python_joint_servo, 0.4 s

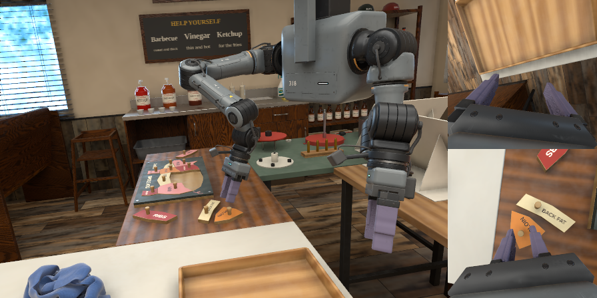R joints 87 12 -117 111 -72 -34 17, 413 -54 74, 38 -5 -92, -13 -99 1, 32. L joints 5 6 26 121 17 -108 87, 434 468 173, 34 13 -93, -73 -59 -35, 94. Torso joints 456. Base. Camera 911 740 487, -51 -82 -26, -83 55 -7
right.servo_j([1.515, 0.201, -2.039, 1.931, -1.257, -0.589, 0.300])
right.gripper.move(0.032)
left.servo_j([0.095, 0.107, 0.456, 2.109, 0.289, -1.879, 1.512])
left.gripper.move(0.094)
torso.move(0.456)
base.move(0.000, 0.000, 0.000)

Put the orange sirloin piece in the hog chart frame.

right.servo_j([1.492, 0.184, -2.049, 1.894, -1.228, -0.600, 0.271])
left.servo_j([0.096, 0.107, 0.457, 2.110, 0.289, -1.881, 1.511])
